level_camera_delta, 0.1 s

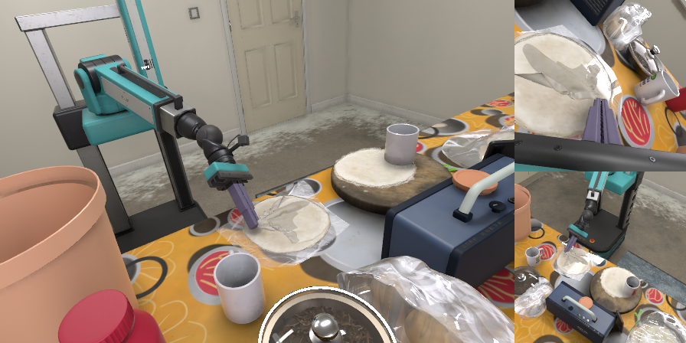R -68 472 578, 39 57 -72, -52 -51 -69, 2. Camera 1246, -6 50 87, 99 12 0

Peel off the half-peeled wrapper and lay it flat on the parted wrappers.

R500502499499498502498
